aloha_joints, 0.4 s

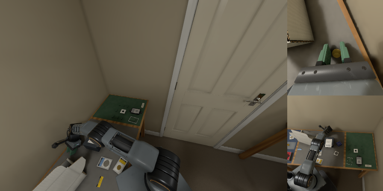R joints -34 78 47 -139 -59 -107, 512 438 841, -27 50 -82, 88 48 0, 29. Torso joints 562. Base. Camera 12 123 1600, 66 -39 -65, -51 -86 0
[-0.601, 1.357, 0.822, -2.422, -1.023, -1.874, 0.31, 0.562, 0.000, 0.000, 0.000]

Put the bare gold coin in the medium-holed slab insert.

[-0.602, 1.369, 0.806, -2.424, -1.020, -1.872, 0.25, 0.562, 0.000, 0.000, 0.000]
